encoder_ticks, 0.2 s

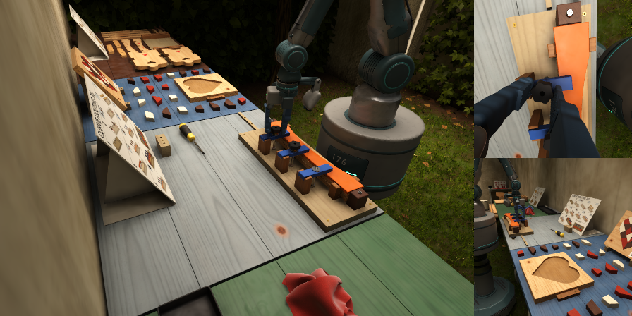R joints 37 15 142 -1 23 -79, 292 -197 103, -1 -1 -100, -68 73 0, 35. Torso joints 173. Base. Camera 1054 259 597, -62 -53 -58, -66 75 3
2466,2216,3664,2032,2312,1155,35,173,0,0,2048

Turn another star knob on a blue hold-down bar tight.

2457,2217,3662,2046,2310,1480,0,173,0,0,2048
